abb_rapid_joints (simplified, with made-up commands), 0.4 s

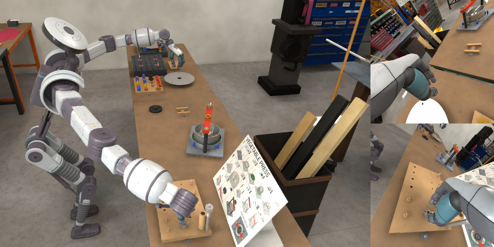R joints 107 76 -93 26 135 -96 -112, 506 -920 54, 1 0 -100, 49 87 0, 28, tips 21 34 153, 30 82 155, 6 82 155. L joints 116 54 -81 68 106 -66 -35, 884 415 198, 1 0 -100, -71 71 0, 16, tips 21 -40 153, 30 -76 155, 6 -76 155. Torso joints 439. Base. Camera 208 -1744 1107, 28 79 -54, 95 -32 3
T_ROB_R: MoveAbsJ [106.7,76.3,-93.2,26.0,135.4,-95.9,-112.4], v10, fine, tool0;
T_ROB_R: g_MoveTo 28.0;
T_ROB_R: Set_thumb [21.4,34.0,152.8];
T_ROB_R: Set_index [29.5,82.3,154.8];
T_ROB_R: Set_middle [5.7,82.5,154.8];
T_ROB_L: MoveAbsJ [116.3,54.1,-80.7,67.9,106.2,-66.2,-34.7], v10, fine, tool0;
T_ROB_L: g_MoveTo 15.9;
T_ROB_L: Set_thumb [21.2,-39.7,153.3];
T_ROB_L: Set_index [29.8,-76.1,154.9];
T_ROB_L: Set_middle [5.8,-75.9,154.6];
Set_torso [438.8];
Set_base [0.0,0.0,0.0];

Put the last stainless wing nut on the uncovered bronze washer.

T_ROB_R: MoveAbsJ [110.6,76.4,-100.5,26.5,138.9,-95.1,-112.9], v80, fine, tool0;
T_ROB_R: g_MoveTo 28.4;
T_ROB_R: Set_thumb [21.3,33.0,153.3];
T_ROB_R: Set_index [30.3,82.6,154.5];
T_ROB_R: Set_middle [5.7,82.5,155.1];
T_ROB_L: MoveAbsJ [116.4,54.1,-80.7,67.9,106.1,-66.3,-34.7], v20, fine, tool0;
T_ROB_L: Set_thumb [21.2,-39.8,153.3];
T_ROB_L: Set_index [29.7,-76.0,154.9];
T_ROB_L: Set_middle [5.8,-76.5,153.7];
Set_torso [436.5];
